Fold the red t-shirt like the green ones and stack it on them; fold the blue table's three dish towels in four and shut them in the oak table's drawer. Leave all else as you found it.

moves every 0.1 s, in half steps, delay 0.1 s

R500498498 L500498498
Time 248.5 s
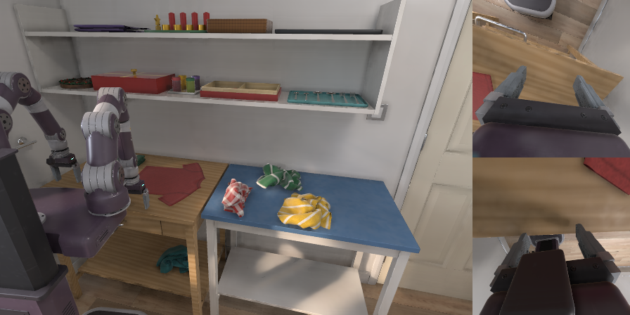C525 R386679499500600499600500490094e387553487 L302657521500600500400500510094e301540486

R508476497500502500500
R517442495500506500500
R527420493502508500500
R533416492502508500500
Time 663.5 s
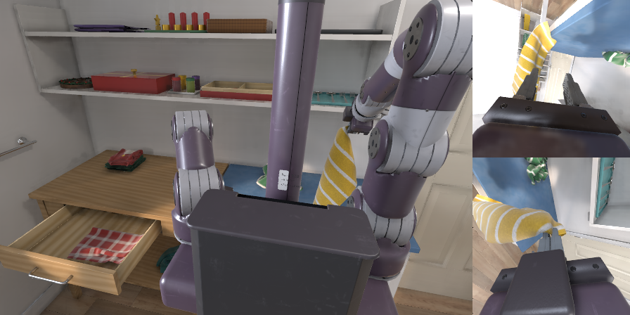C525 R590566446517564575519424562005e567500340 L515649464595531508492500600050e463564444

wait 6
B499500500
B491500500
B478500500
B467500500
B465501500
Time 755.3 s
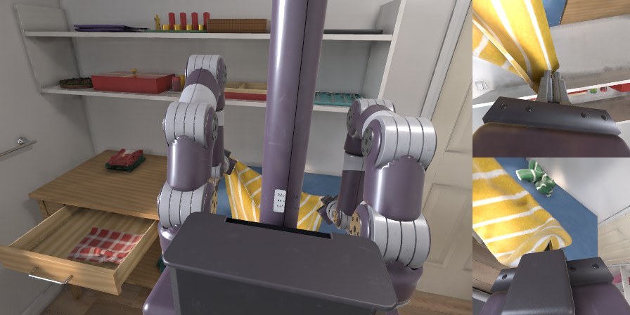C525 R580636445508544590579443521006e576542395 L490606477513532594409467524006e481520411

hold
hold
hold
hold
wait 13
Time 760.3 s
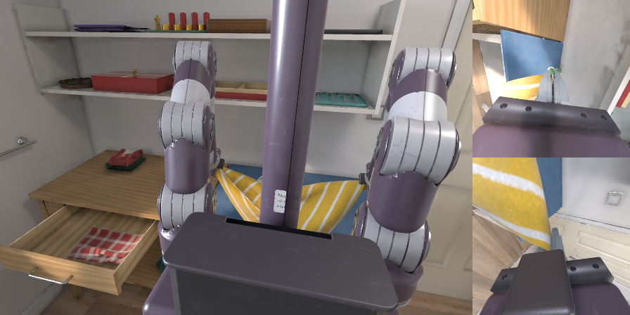C525 R614611439536557574506420559006e581514372 L479611472503557582521420556006e476513403

hold
R499498498500498500500
R499498498 L499498496
hold
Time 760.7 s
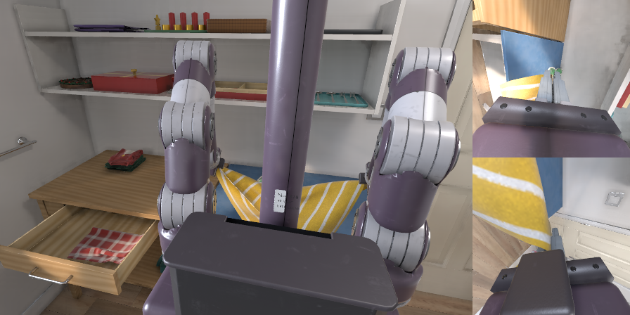C525 R614611440535558574505420560006e581514372 L479611472503558582521420556006e476513403

hold
hold
hold
hold
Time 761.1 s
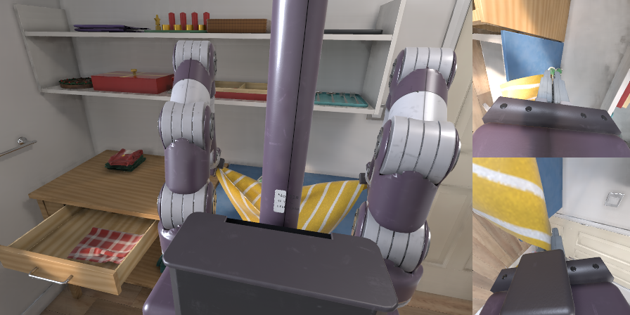C525 R614611440535557574505420560006e582514372 L479611472503558582521420556006e476513403

hold
hold
hold
hold
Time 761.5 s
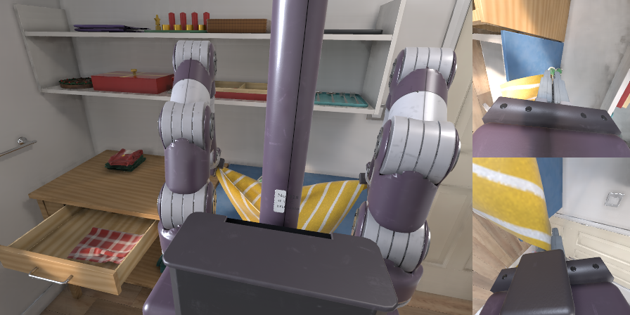C525 R614611440535558574505420560006e582514372 L479611472503558582521420556006e476513403

hold
hold
hold
hold
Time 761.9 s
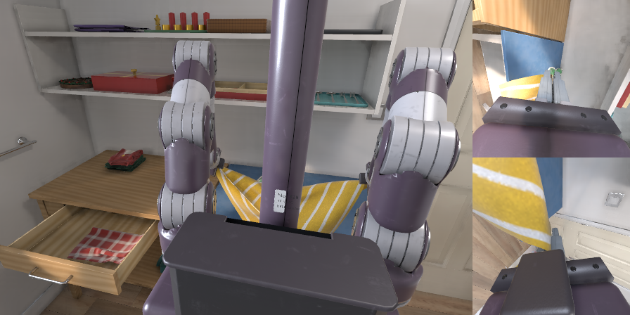C525 R614611440535558574505420560006e582514372 L479611472503558582521420556006e476513403

hold
hold
hold
hold
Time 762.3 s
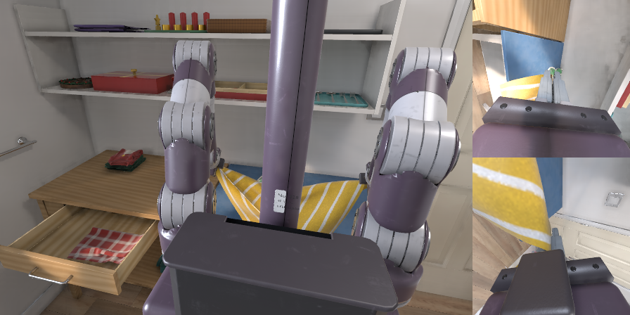C525 R614611440535558574505420560006e582514372 L479611472503558582521420556006e476513403

hold
hold
hold
hold
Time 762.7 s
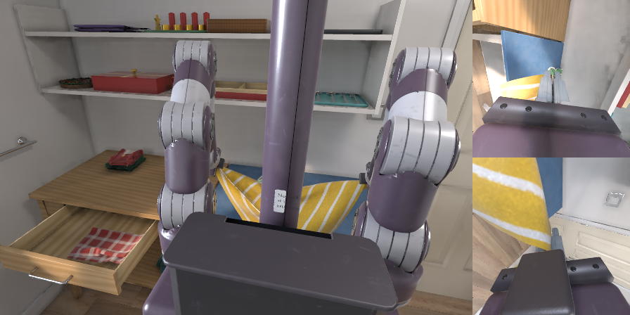C525 R614611440535558574505420560006e582514372 L479611472503558582521420556006e476513403

hold
hold
hold
hold
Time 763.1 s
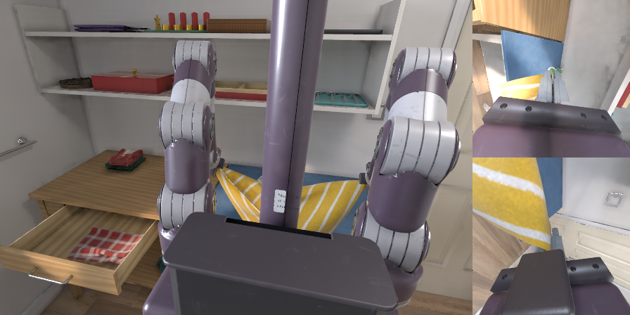C525 R614611440535558574505420560006e582514372 L479611472503558582521420556006e476513403

hold
hold
hold
hold
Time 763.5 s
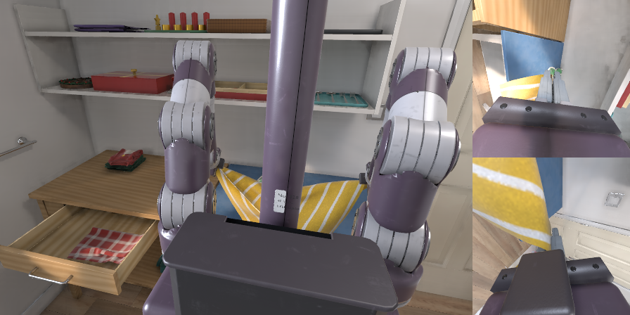C525 R614611440535558574505420560006e582514372 L479611472503558582521420556006e476513403

hold
hold
hold
hold
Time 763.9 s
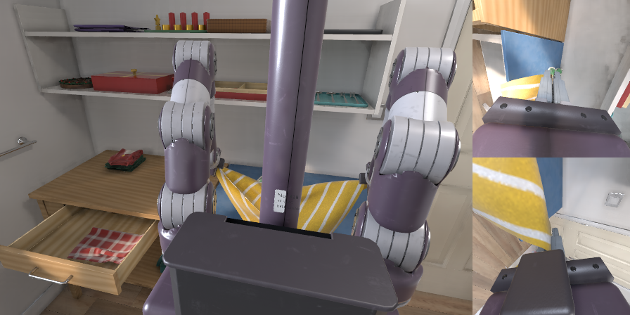C525 R614611440535558574505420560006e582514372 L479611472503558582521420556006e476513403

hold
hold
hold
hold
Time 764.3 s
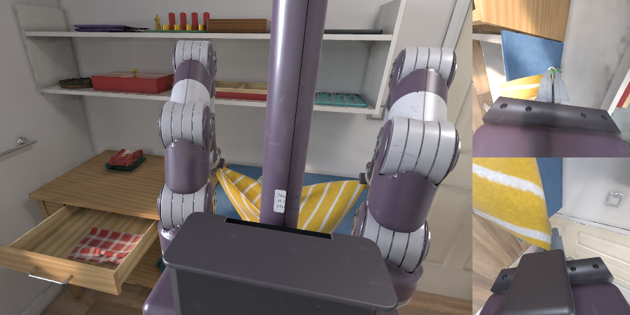C525 R614611440535558574505420560006e582514372 L479611472503558582521420556006e476513403

hold
hold
hold
hold
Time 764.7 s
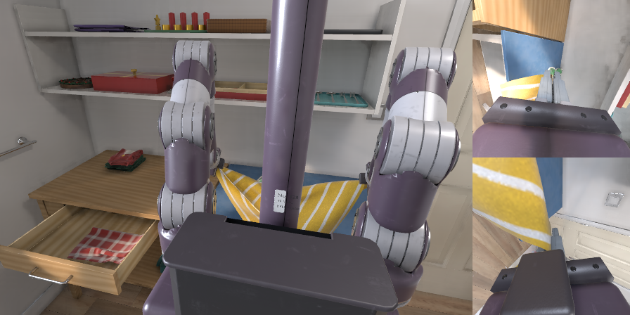C525 R614611440535558574505420560006e582514372 L479611472503558582521420556006e476513403

hold
hold
hold
hold
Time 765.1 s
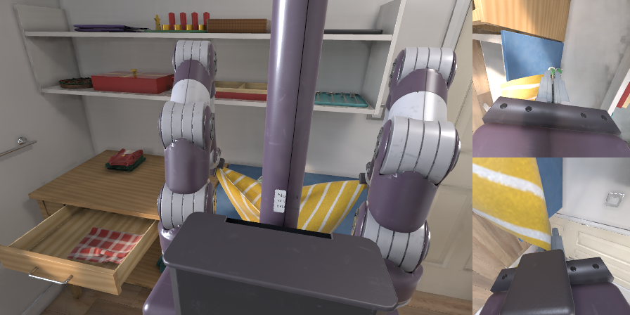C525 R614611440535558574505420560006e582514372 L479611472503558582521420556006e476513403

hold
hold
hold
hold
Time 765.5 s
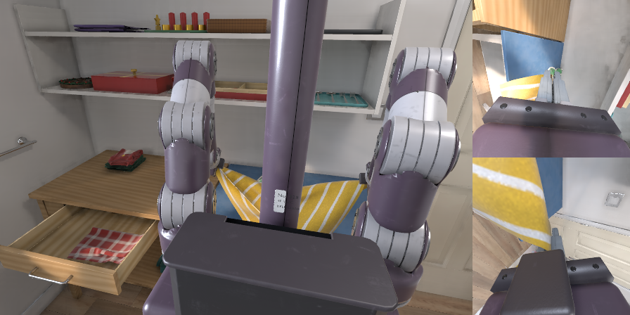C525 R614611440535558574505420560006e582514372 L479611472503558582521420556006e476513403

hold
hold
hold
hold
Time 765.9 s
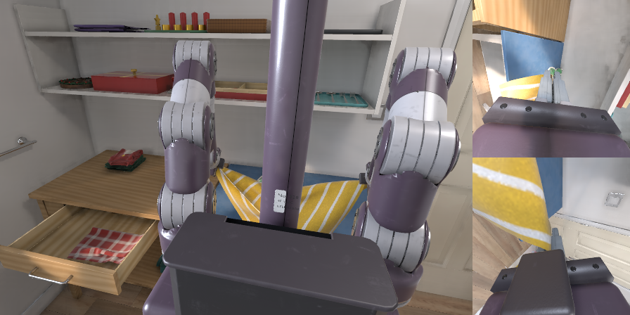C525 R614611440535558574505420560006e582514372 L479611472503558582521420556006e476513403

hold
hold
hold
hold
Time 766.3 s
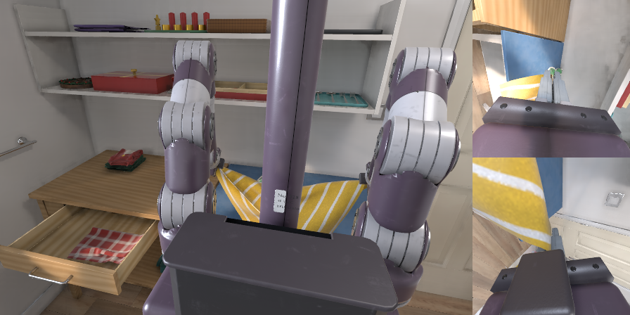C525 R614611440535558574505420560006e582514372 L479611472503558582521420556006e476513403

hold
hold
hold
hold
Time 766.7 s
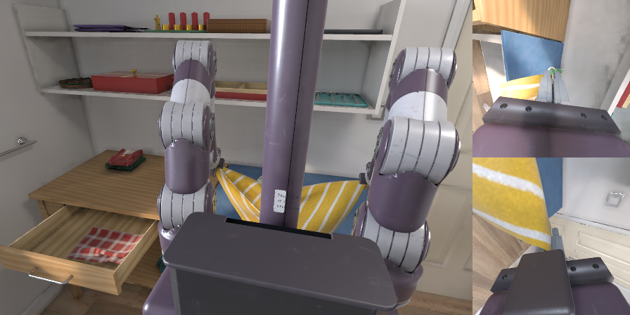C525 R614611440535558574505420560006e582514372 L479611472503558582521420556006e476513403

hold
hold
hold
hold
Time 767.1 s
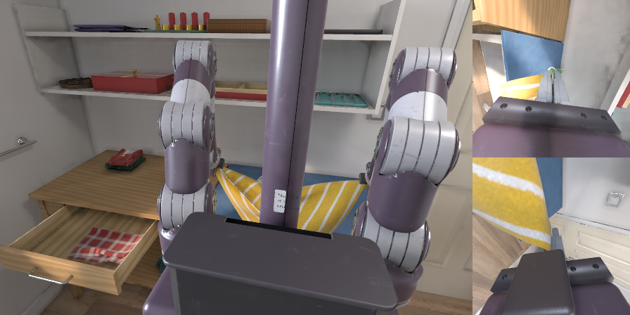C525 R614611440535558574505420560006e582514372 L479611472503558582521420556006e476513403

hold
hold
hold
R499536498496500501500 L499530498496500501500
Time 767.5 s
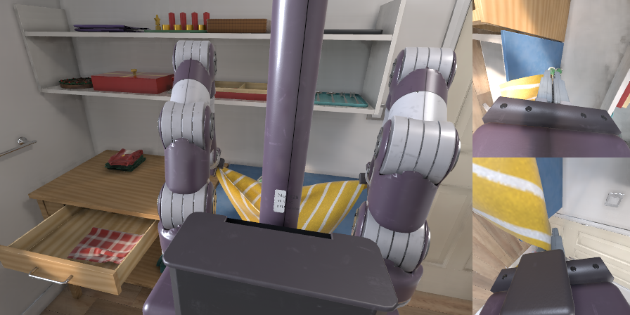C525 R614611440535558574505420560006e582514372 L479611472503558582521420556006e476513403

R499576498493500504500 L499564498492500501500
R500594500491500505500 L501578497490500501500
R500594500489500506500 L499576498490500501500
R499590498491500505500 L499574496490500501500
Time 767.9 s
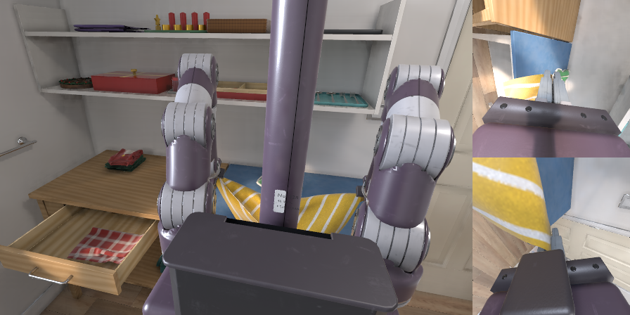C525 R614627440533562571507424564006e586522381 L479624472503562578522423560006e477520412

R499584496491500505500 L498568494490500501500
R498552494 L500542494494500500500
hold
L499500496
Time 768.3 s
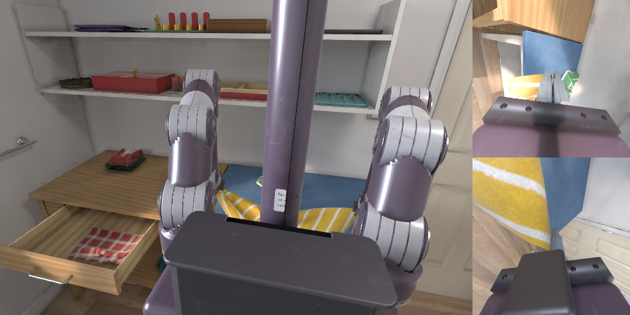C525 R614641440532567567509427568006e590534390 L479636472503567574522427565006e477529420

R499498496
hold
hold
hold
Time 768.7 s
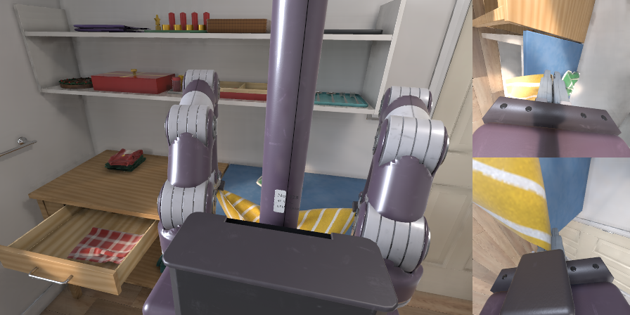C525 R614641439532567567510427568006e590534390 L479636472503567574522427565006e477529420

B505502500
B516507500
B530512500
B542517500
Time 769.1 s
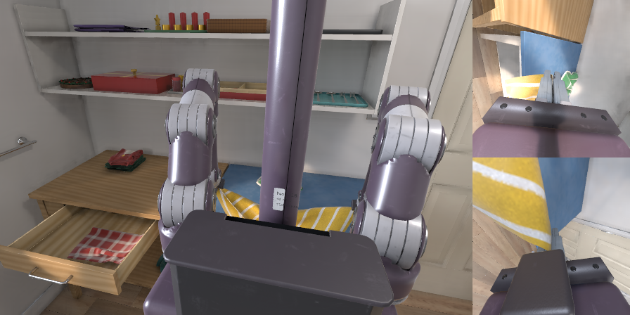C525 R613641443531567568510427567006e590534393 L478635475503566575522427564006e476529424

B550520500
B553522500
B551521501
B546519501
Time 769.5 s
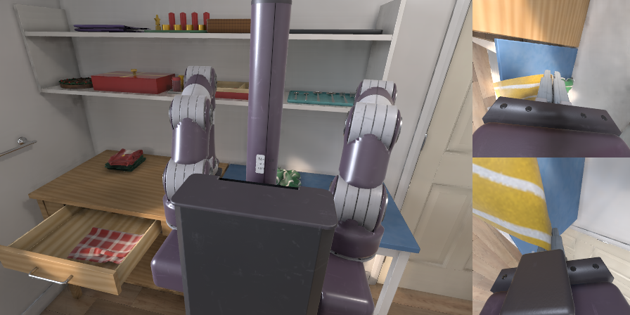C525 R610641465532567567509427568006e587534414 L475636497503567574522427565006e473530445

B536515500
B523509500
hold
hold
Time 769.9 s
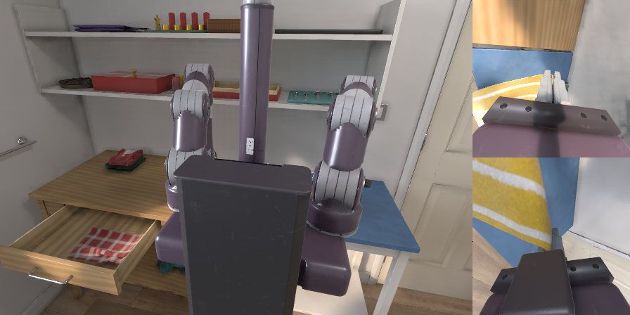C525 R607641483532567567509428568006e584533431 L472637515503567574522427565006e470529462

hold
hold
hold
hold
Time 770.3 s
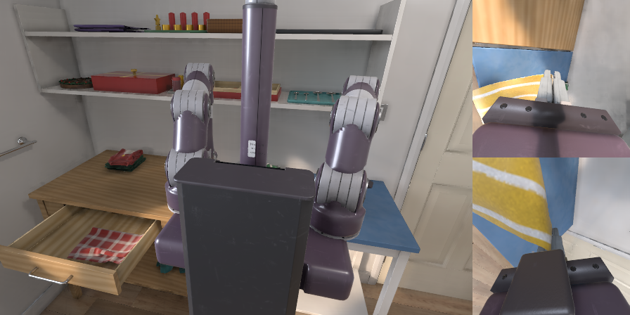C525 R607641481531567567509427568006e584534431 L472636513502567574522427565006e470529462

hold
hold
hold
hold
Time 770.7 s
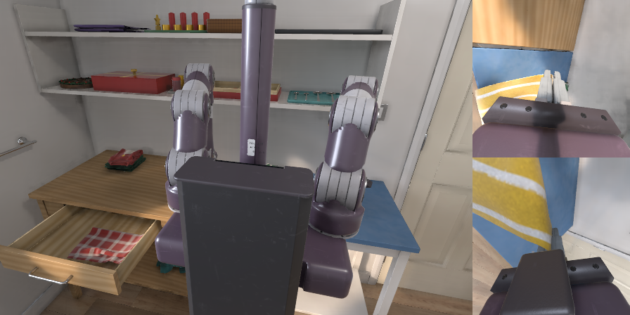C525 R607641481531567567509427568006e584534431 L472636513503567574522427565006e470529462

hold
hold
hold
hold
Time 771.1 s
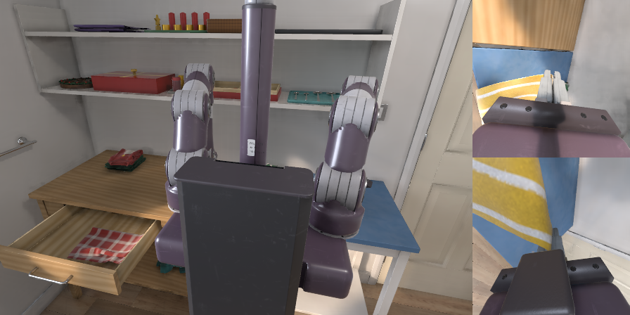C525 R607641482531567567509427568006e584534431 L472636514503567574522427565006e470529462

hold
hold
hold
hold
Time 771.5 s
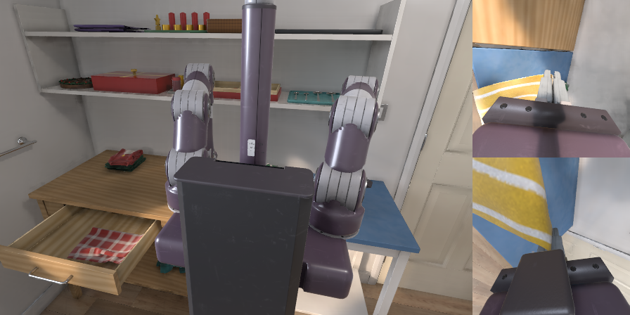C525 R607641481531567567509427568006e584534431 L472636513503567574522427565006e470529462

R503512516501502502500 L501506502499502503500
R508526533504502505500 L504514505497504503500
R511530541504504505500 L504516507497504503500
R511530541502504506500 L504516507497504503500
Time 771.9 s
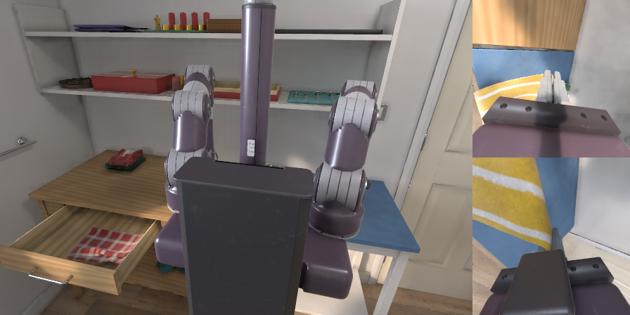C525 R608645486531567568512427567006e585537434 L473638515503568573524428565006e471531463

R508530539502504506500 L504516505497506505500
R508530539504504505500 L504514505499506504500
R508528539504504505500 L503514503499504503500
R508530539504504505500 L504514505497504503500
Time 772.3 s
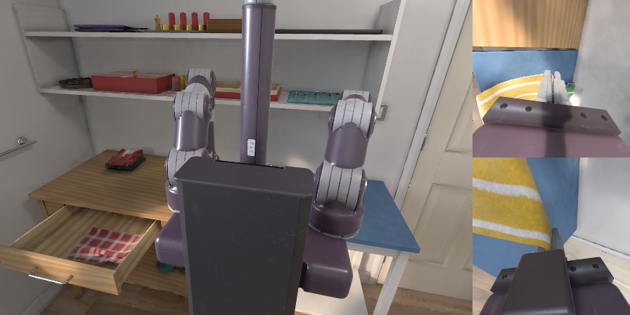C525 R610651494530567568516426566006e586545440 L474642516503569572528430566006e471534465

R510530539504504505500 L504516505497506503500
R511530541504504505500 L504516505497506503500
R510530539502504506500 L504516507497504505500
R508528539502504506500 L506516505497504505500
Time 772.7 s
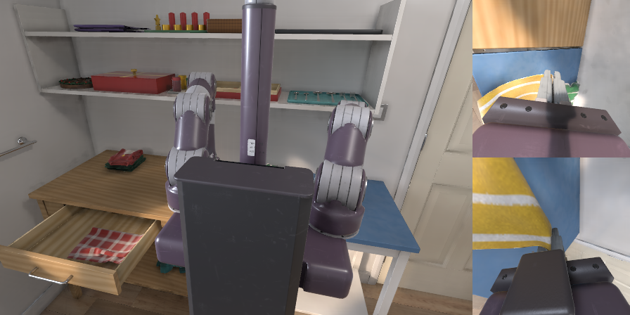C525 R612659504529567568521426564006e587553444 L475645518504571570532432566006e471536467

R509528541504502505500 L506516505497504503500
R510528539504504505500 L504516505497506503500
R510530539504504505500 L504516507499506503500
R508528539504504505500 L504516505497504503500
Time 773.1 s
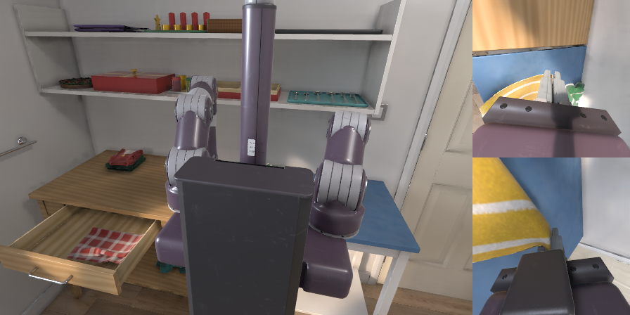C525 R614666513529567569526426562006e588562448 L476649519505573568537435567006e472540469

R508530539502504506500 L504516505497504505500
R509526537502504506500 L504512505497506505500
R505514522 L503508501
R502502506
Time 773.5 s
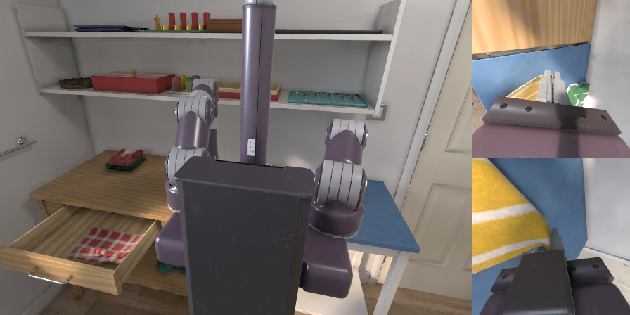C525 R616673521528567569530426560006e588572451 L477653521505574567541438566006e473543471

hold
hold
hold
hold
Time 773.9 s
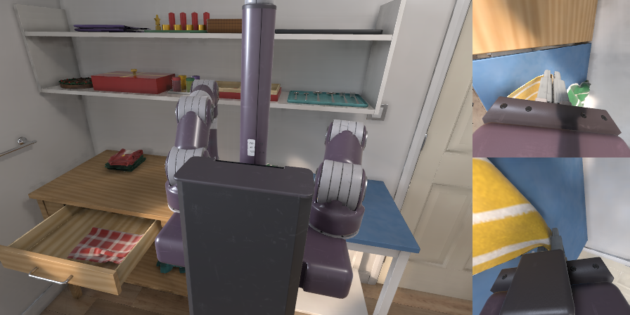C525 R616673522528567569531426560006e588573451 L477653521505574567541438566006e473543471

hold
hold
hold
R499498498
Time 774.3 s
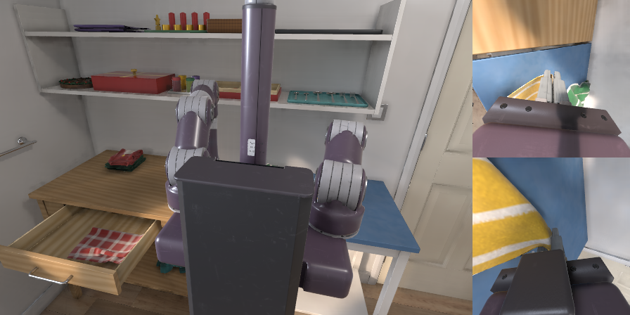C525 R616673522528567569531426560006e588573451 L477654521505574567541438566006e473543471

hold
hold
hold
hold
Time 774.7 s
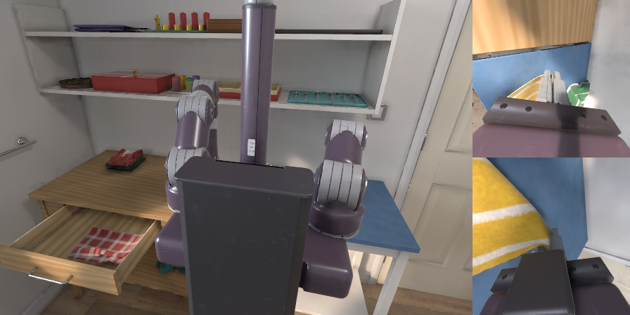C525 R616674522528567569531426560006e588573451 L477654521505574567541438566006e473543471

hold
hold
hold
hold
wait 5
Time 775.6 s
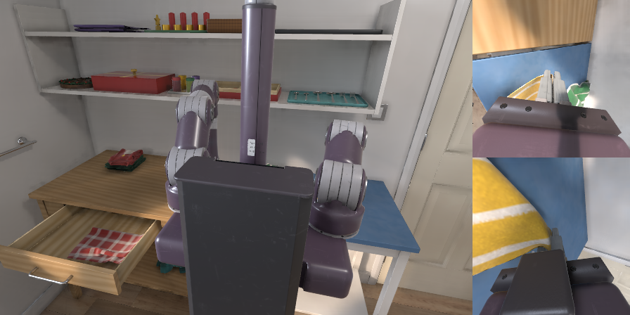C525 R616674522528567569531426560006e588573451 L477654521505574567541438566006e473543471

hold
hold
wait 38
R499498498500500500515
R499496498500500500514
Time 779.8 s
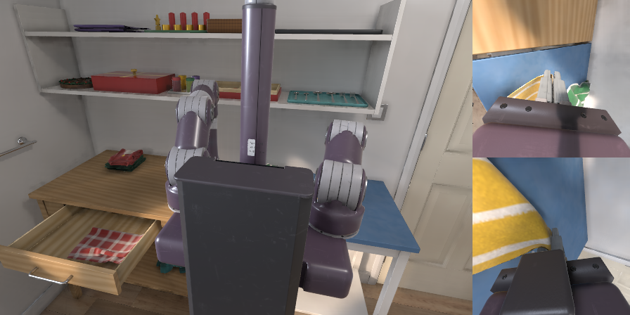C525 R616674522528567569531426560006e588573451 L477654521505574567541438566006e473543471

hold
hold
R499498498502500499519
R499494498
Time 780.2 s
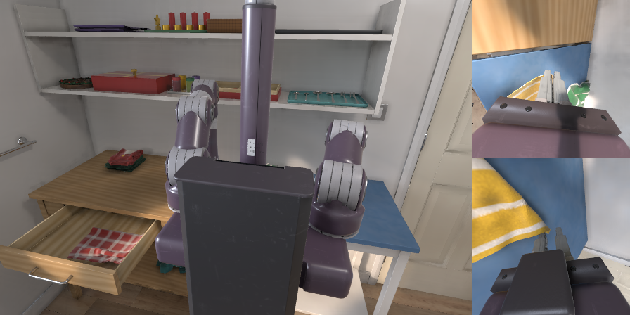C525 R616673522528567569531426560020e588573451 L477654521505574567541438566006e473543471

R509490495500500500521
R536484489
R560476483
R569472480
